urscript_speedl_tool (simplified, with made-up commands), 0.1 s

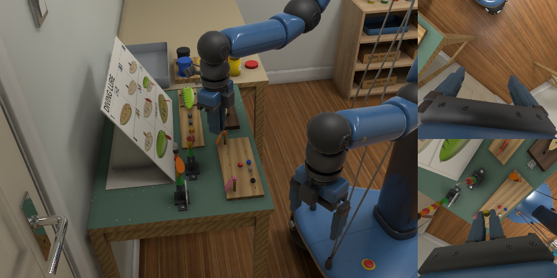R -13 651 882, -1 100 0, 56 0 83, 14. L 187 682 590, 0 100 0, 65 0 -76, 94. Camera 814, -3 62 79, 100 5 0

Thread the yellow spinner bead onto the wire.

right: speedl(in_tool([0.066, -0.011, -0.092, 0.01, -0.01, -1.25]), a=5)
right: rq_move(227)
left: speedl(in_tool([0.000, 0.000, 0.000, 0.00, 0.00, 0.00]), a=5)
left: rq_move(0)
